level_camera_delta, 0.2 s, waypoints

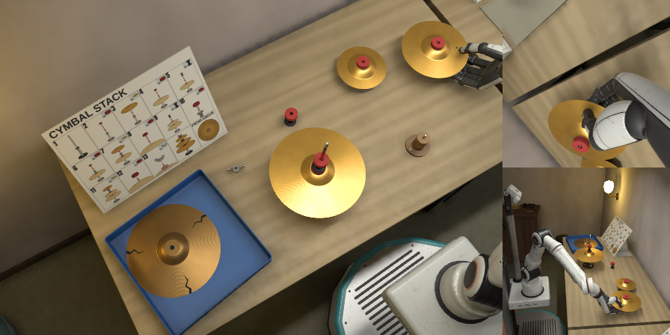R 611 1238 848, -76 16 63, 21 98 -1, 0, tips 31 89 155, 30 103 179, 6 100 178, -18 99 173, -39 102 155. Camera 1335, 0 94 35, 100 0 0

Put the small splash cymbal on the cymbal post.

R500500500t503520479i500495499m500499500r500500500l500500500
